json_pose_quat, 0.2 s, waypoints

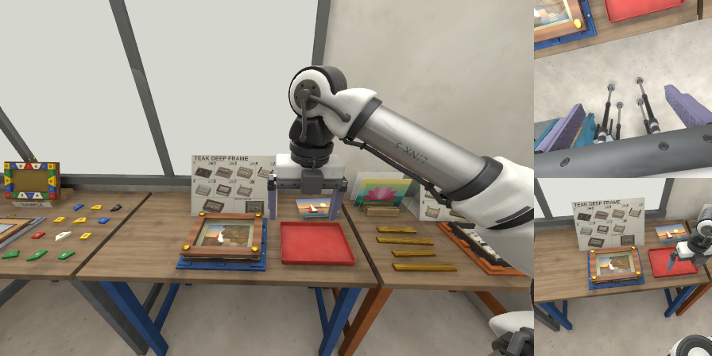R 552 -67 367, 0 0 -100, 0 -100 0, 110. Base. Camera 261 2 621, 86 1 -51, 1 -100 0
{"arm": {"position": [0.552, -0.067, 0.367], "rotation": [0.000, 1.000, 0.000, 0.001], "gripper": 0.110}, "base": [0.000, 0.000, 0.000]}

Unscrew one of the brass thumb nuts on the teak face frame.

{"arm": {"position": [0.551, -0.068, 0.367]}, "base": [-0.002, 0.015, -0.012]}
